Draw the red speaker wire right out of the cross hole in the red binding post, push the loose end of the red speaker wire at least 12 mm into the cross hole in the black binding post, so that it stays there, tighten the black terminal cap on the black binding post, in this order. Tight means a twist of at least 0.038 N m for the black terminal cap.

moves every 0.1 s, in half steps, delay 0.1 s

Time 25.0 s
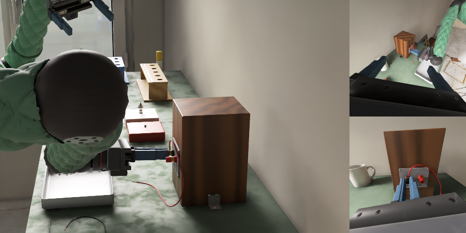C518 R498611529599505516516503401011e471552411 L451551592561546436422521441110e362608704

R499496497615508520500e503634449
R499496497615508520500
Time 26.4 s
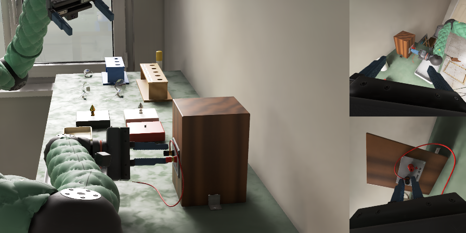C518 R498611529599505516507576436019e470579401 L451551592561546436422521441110e362608704

R499496497384494482500
R499496497383494482500e504370549
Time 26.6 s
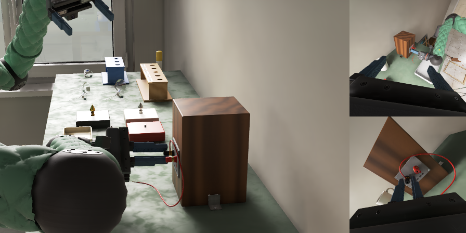C518 R498611529599505516512544411019e471567405 L451551592561546436422521441110e362608703

R498498499384494482500e500368560
R498496499387494481500
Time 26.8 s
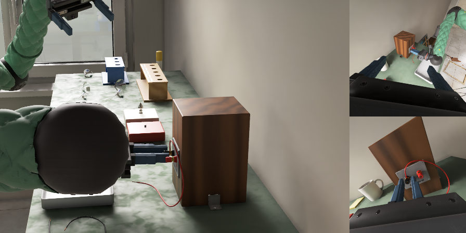C518 R498611529599505516516503401019e471553411 L451551592561546436422521441110e362608703

R499496497385494480500e487368581
R499498497384496482500
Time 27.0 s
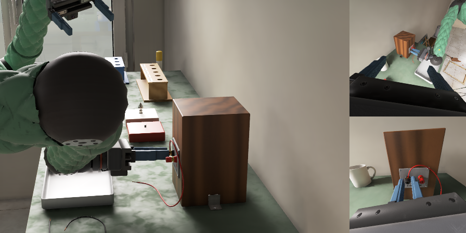C518 R498611529598505517517472406019e470546414 L451551592561546436422521441110e362608703

R498496499386496483500e473368607
R498498499386496483500
